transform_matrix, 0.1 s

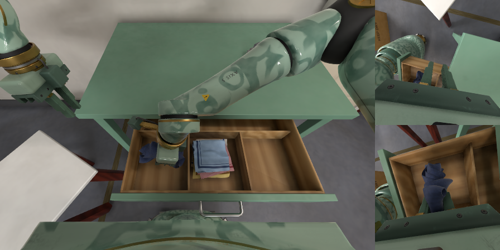R 354 79 759, -3 30 -95, 100 0 -3, 21. L 438 306 880, -14 -7 -99, 99 0 -14, 21. Base. Head 0 60. Camera 213 0 1185, 50 0 -87, 0 -100 0
right matrix: 0.009 0.999 -0.032 0.354 0.953 0.001 0.302 0.079 0.302 -0.034 -0.953 0.759; gripper: 0.021
left matrix: -0.007 0.990 -0.139 0.438 0.998 -0.002 -0.070 0.306 -0.069 -0.139 -0.988 0.880; gripper: 0.021
base: 0.000 0.000 0.000
head: 0.001 1.047

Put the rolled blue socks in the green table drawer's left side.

right matrix: 0.004 1.000 -0.016 0.353 0.953 0.001 0.302 0.078 0.302 -0.017 -0.953 0.738; gripper: 0.020
left matrix: -0.005 0.990 -0.139 0.438 0.997 -0.004 -0.071 0.306 -0.071 -0.139 -0.988 0.880
